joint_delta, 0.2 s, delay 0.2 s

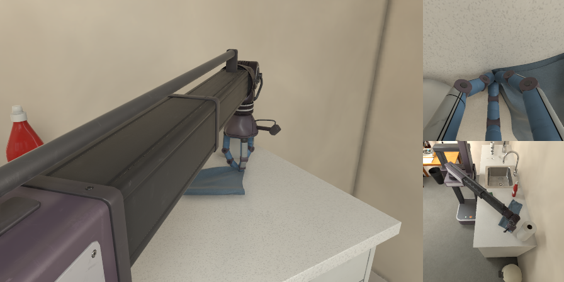R joints -43 256 255 0 -90 -145, 744 650 926, 0 1 -100, -99 -14 0, 3, tips 0 -7 148, 10 5 146, -9 5 148. Torso joints 691. Camera 250 -27 1330, 48 80 -37, 86 -51 1

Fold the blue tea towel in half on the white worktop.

R500500500500497500497t500516492i484492491m519490488 T499
